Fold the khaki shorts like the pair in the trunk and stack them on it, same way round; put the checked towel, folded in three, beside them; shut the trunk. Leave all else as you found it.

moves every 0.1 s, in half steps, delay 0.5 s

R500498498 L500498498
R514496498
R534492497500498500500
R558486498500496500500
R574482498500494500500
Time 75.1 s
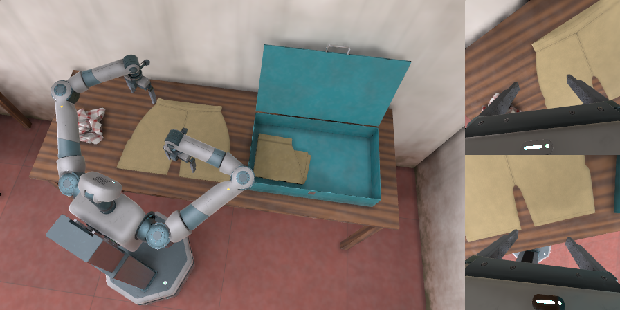C565 R442908428500600500587500450128e515855388 L386903526500600500586500450128e308847492

R586480500500492500500e534504437
R594478499500492500500e532488427
R602476499502492500500e532488421
R608474499502490498500e528484421
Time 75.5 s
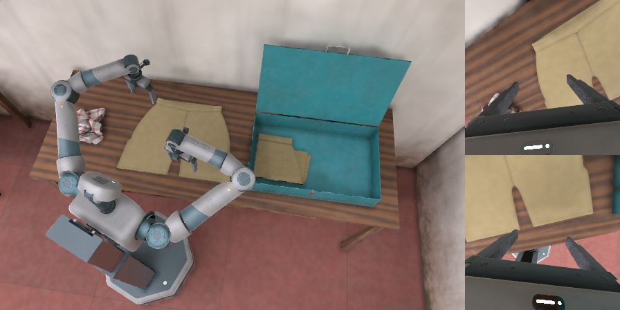C565 R446907428500600499587500451128e518856385 L386903526500600500586500450128e308847492

R616472501502490498500e524486423
R622472501500490498500e520492431
R626470501500490498500e516488434
R630470500500490498500e512486440
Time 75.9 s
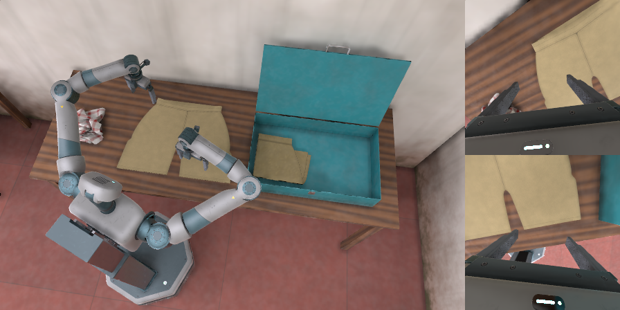C565 R461904428499600499589500455128e523855373 L386903526500600500586500450128e308847492

R634468500500490498500e511488446
R636468502502488498500e505480452
R638468500502488498500e503484464
R636468502502488498500e501486472
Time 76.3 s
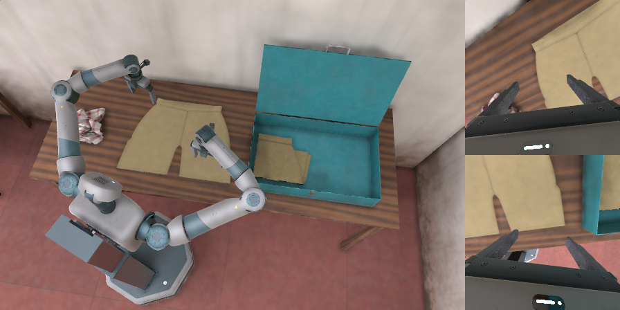C565 R481900429499600500592500460128e527853361 L386903526500600500586500450128e308847492

R636468500500490498500e498482482
R634468502500490498500e494480494
R634468502500490496500e494486506
R630468502500490496500e490480514
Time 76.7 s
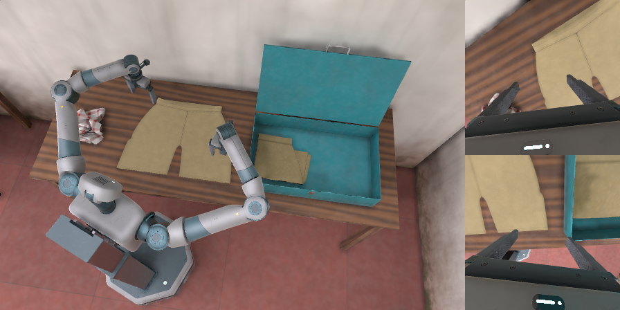C565 R503895430499600500594501467128e529850352 L386903526500600500586500450128e308847492

R626470503500490496500e487474520
R620470503500490496500e485476530
R614470501502490496500e487482542
R608472501502490496500e487492548
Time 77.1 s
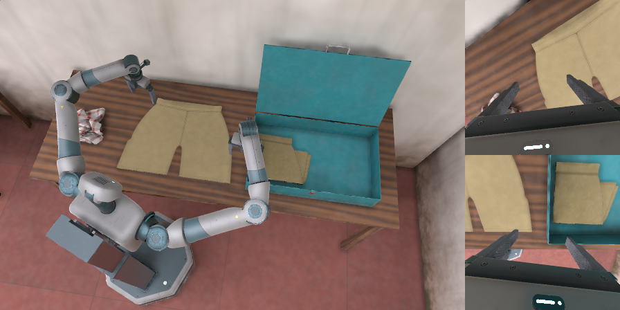C565 R526890430499600500596501473128e528848349 L386903526500600500586500450128e308847492

R602476501500492498500e482492559 L498498498
R594478501500492498500e478490567
R584480504500494496500
R574480504500494496500
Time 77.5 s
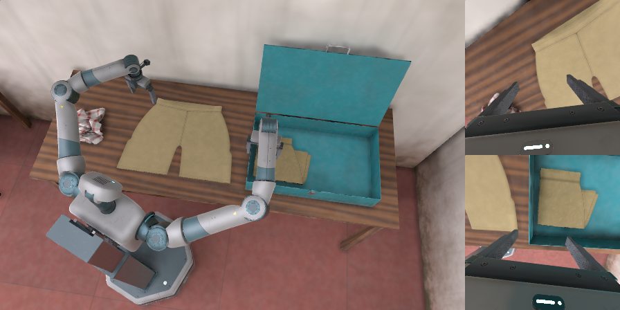C565 R546885431499600500598501478128e526844352 L386903526500600500586500450128e308847492

R554484503500496496500
R530490501
hold
hold
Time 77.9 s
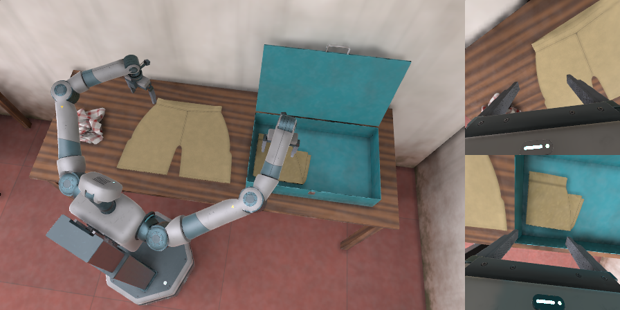C565 R563882432498600500599502483128e523843361 L386903526500600500586500450128e308847492

hold
hold
hold
hold
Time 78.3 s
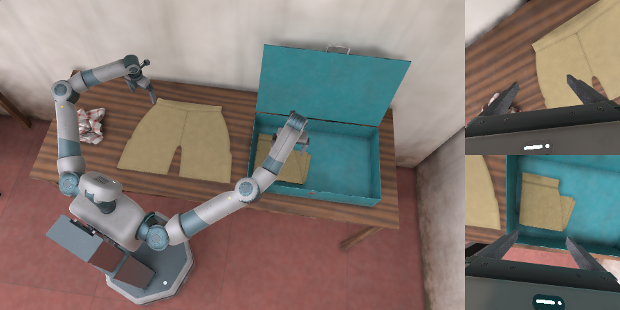C565 R570880432499600500599501485128e520842369 L386903526500600500586500450128e308847492

R494498498
R494496496
R494496496
hold
hold
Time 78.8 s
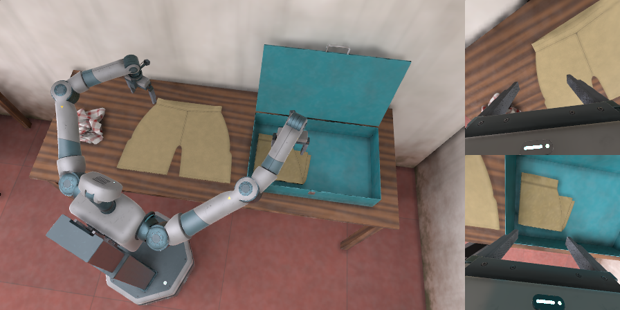C565 R570880432500600500599500485128e520842369 L386903526500600500586500450128e308847492

hold
R462502499500500500497 L500502500500498500497
R426504500500500500494 L502504502500498500493
R396508501e524508435 L502508504
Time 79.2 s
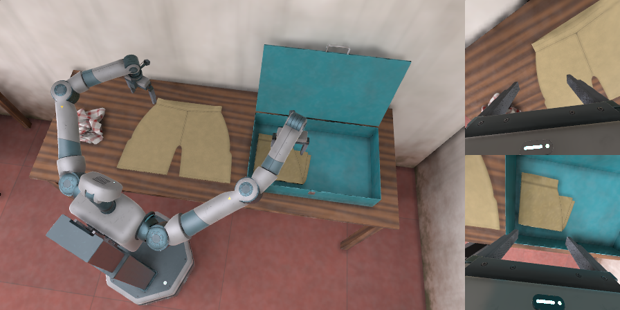C565 R570880432500600500599500485128e521842368 L386903526500600500586500450128e308847492

R386508499500500500496e518504441 L502508504500496500497
R380512501e513504454 L502510506
R378512501e509504466 L504512508500494500496
R378514503e507508478 L506514508
R378514503500500504494e504504484 L506516508502494500496
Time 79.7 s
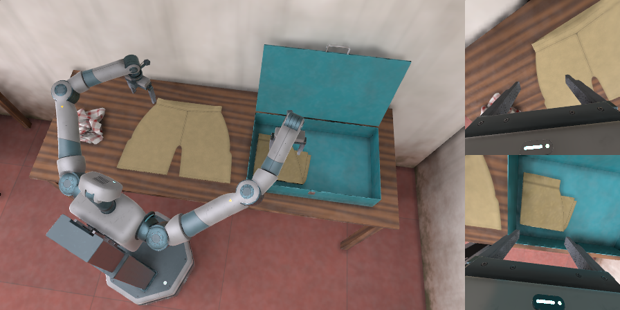C565 R563881432500600500599500485122e524842361 L387903526500600500587500450121e309847492

R378514501 L506516508
R378514501 L506516508502494500497
R378516503 L506516508500494500500
R378516505500500502494 L506516510500494500496
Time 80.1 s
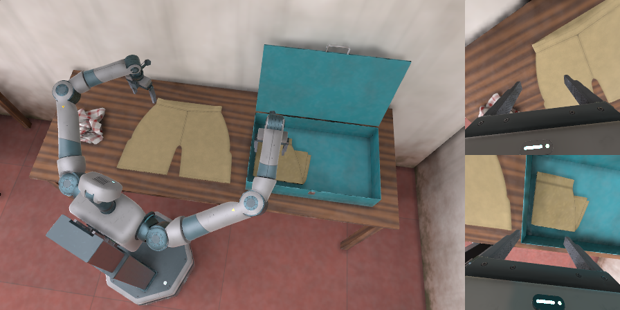C565 R544883433501600500599499485118e526843353 L387905527500600499588500453114e310848493

R376518505e492492518 L506518510500494500500
R374518505500498502497e491488524 L508518510500494498496
R374518505e489488530 L508518510500492498500
R374518507500500502497e487486536 L508518510500492498497
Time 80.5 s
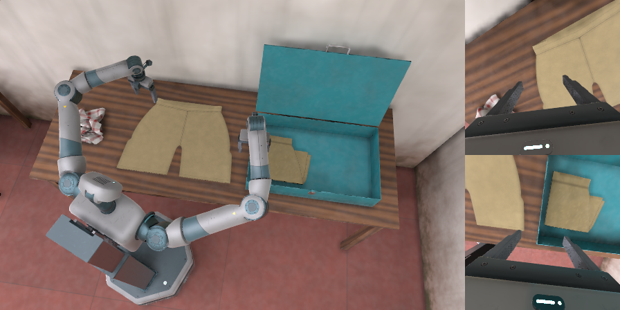C565 R525885433501600500599499485112e526843351 L389908529500600500589500455107e312849493

R376518507e483484542 L508518510500492500500
R376520507500500502495e479482549 L508520512502494500496
R374520507e475482553 L508520512502494500500
R370520508500500502496 L508520512502494500497
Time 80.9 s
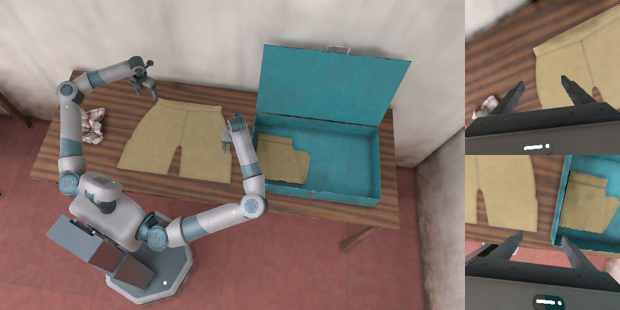C565 R505889434501600500599499485103e525841354 L390911531500600500591500458099e313851494

R366522508 L508520510500492500500
R364522510500500502496 L510520510500492500496
R362524510 L510520512500492500500
R358524510500500502495e448476583 L510520512500492500497
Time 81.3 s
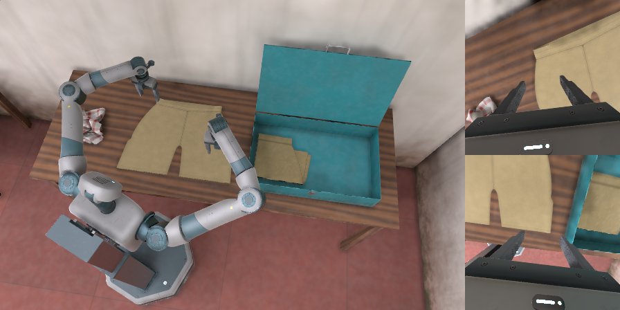C565 R485892435501600500599499485095e522838360 L392915533500600500593500462092e315852495

R356526510e438474588 L508520512500492500500
R356528510500500502496e430474590 L508520510500494500496
R358528512 L508520510502494500500
R358530512500500502495 L510520510502494500497
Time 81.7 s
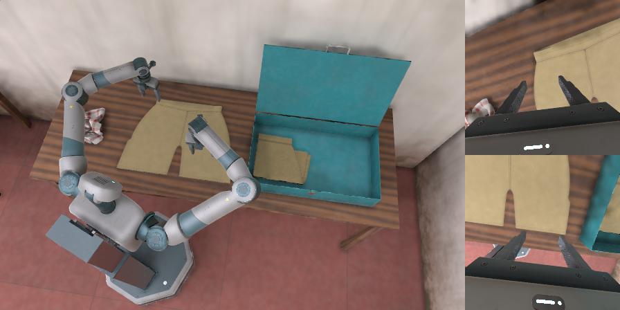C565 R463896436501600500599499485087e515834372 L393918535500600500594500466085e318854495

R360530512 L510520510502492500500
R364532510500500502496 L510518510500492500496
R368532510e406492583 L508518510500492500500
R372532509502500502495 L510516510500494500497
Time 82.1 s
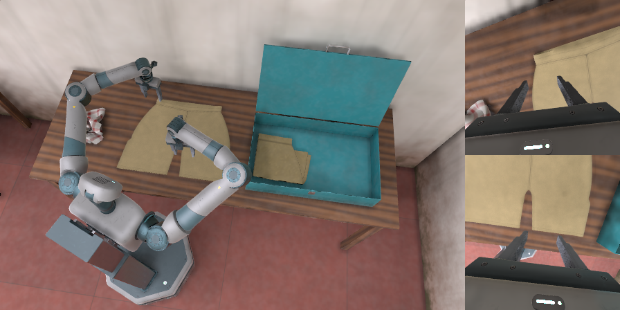C565 R440900438501600500599499485078e504829386 L395922537500600499595500470078e320856496

R378532509 L510516510502494500500
R386532509502500502496 L510516508502494500496
R394532511 L508518508502494500500
R402532511 L508516508500494500497
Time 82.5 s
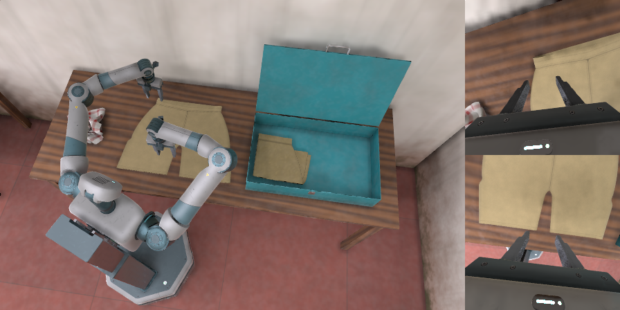C565 R417906440501600499599499485069e488827401 L396926539500600500597500474071e323858496

R410534508 L508516508500494500500
R416534508500498502497 L508514506500494500496
R422534506e427516538 L508512506
R424534508e427516534 L508512506500494500497
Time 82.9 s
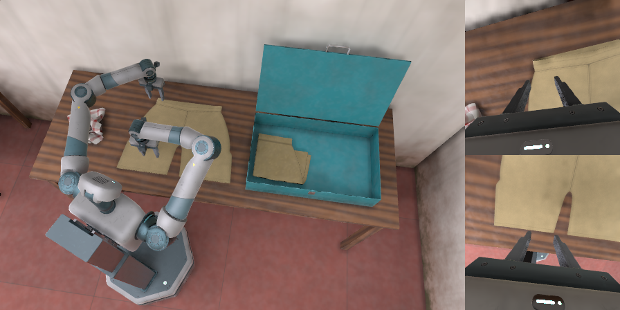C565 R397911442501600500599499485060e472826412 L398929541500600500597500478064e325860497

R426536508e429518532 L508510506
R430538508502500500496e433524532 L506510504500496500496
R434538506 L506508504502496500500
R438540506 L506508504502496500500
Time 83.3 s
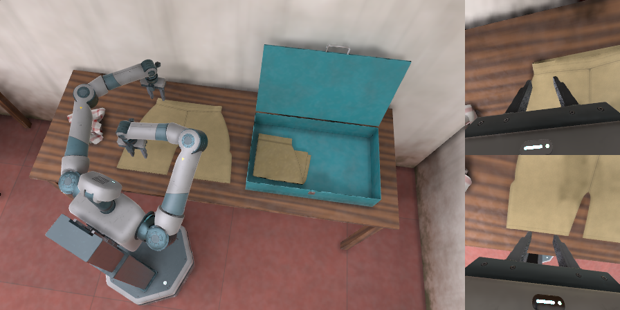C565 R382917444500600500599500485057e459829420 L399932543500600500598500481057e327862497

R442540506
R446540505500500502497 L502502500
R450540505
R456540503
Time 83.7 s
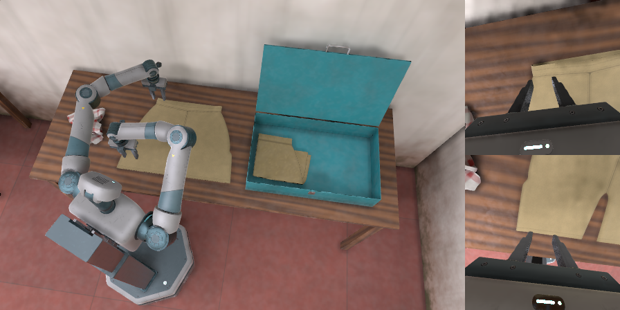C565 R370923445500600500599500485053e447832425 L400934544500600499599500484050e329863497

R470530501
R484516498502500500500
hold
hold
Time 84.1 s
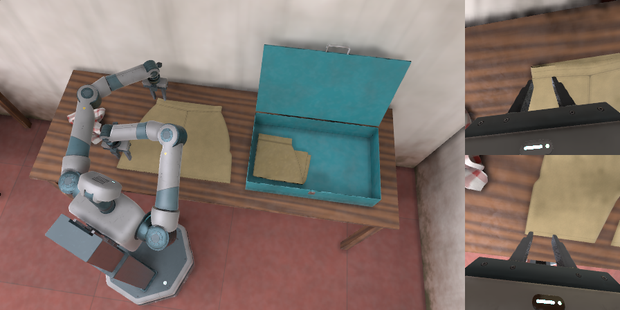C565 R360930447500600500599500485050e438837429 L401935545500600500599500485050e330864497

hold
hold
hold
R504498498 L500494494
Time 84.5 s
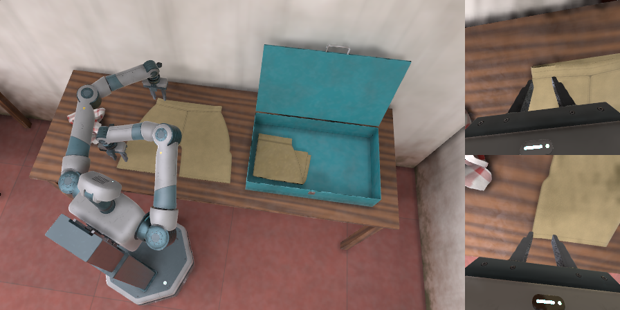C565 R355935447500600500599500485050e434839430 L401935545500600500599500485050e330864497

hold
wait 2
R502498498
hold
hold
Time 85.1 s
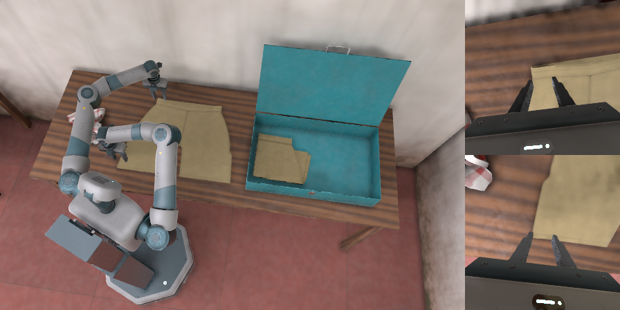C565 R355935447500600500599500485050e434839430 L401935545500600500599500485050e330863497

R500508496 L502506498
R500516496 L500516498
R500528496 L500528498e508514502
R500534498 L500536498e506516502
R500540498 L500540498
R500542498 L500542496
R500544498e492522508 L500542498
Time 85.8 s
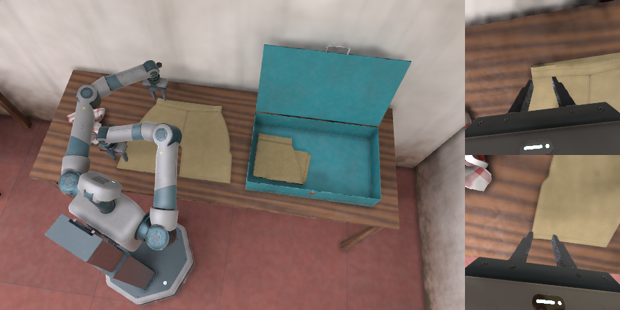C565 R356936447500600500599500485050e434840430 L401935545500600500599500485050e330864498

R498542498e492524508 L500540498
R500536498e496530510 L500536498
R498530496e502536512 L500530498
R500518498 L500518498
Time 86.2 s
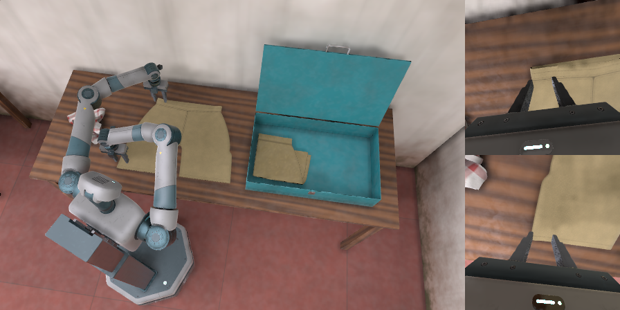C565 R356941447500600500599500485050e433843432 L401941545500600500599500485050e330867498

hold
hold
hold
R502502496 L500500496
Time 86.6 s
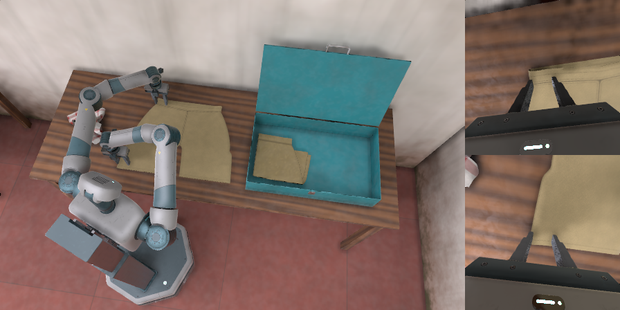C565 R355948447500600500599500485050e432847433 L401948545500600500599500485050e330870498

R502504498 L500502496
R502506498 L500504498
R500504498 L500506498
R500504498
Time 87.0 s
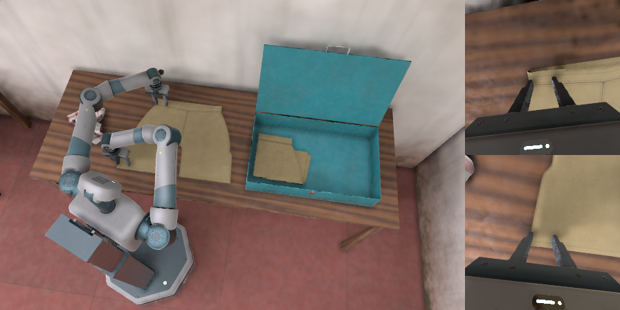C565 R355950447500600500599500485050e432849434 L400950545500600500599500485050e330871498

hold
hold
R504502498500500500493 L502504496500500500493
R506502496500500500490 L506504496500500500490
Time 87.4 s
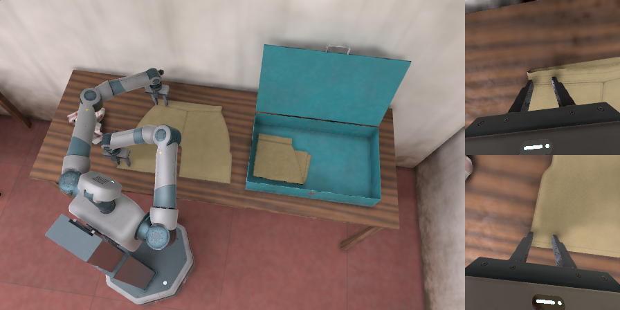C565 R355951447500600500599500485050e432849434 L400951545500600500599500485050e330871498

R508502496 L506504496
R508502496500500502493 L508504496500500500493
L508504496
R506502496500500500495 L508504496500500500495
R508502496500500500500 L508504496
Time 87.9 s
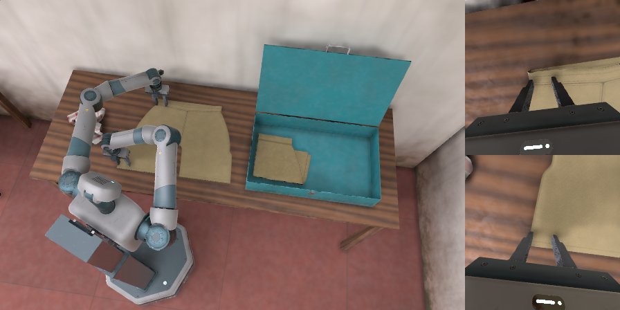C565 R356951447501600500599499485040e432849434 L401951545500600500599500485040e330871498

R508504496500500500495 L506504496500500502495
L508504496
R508504498500500500495 L508504498500500500494
R508502498 L508504498
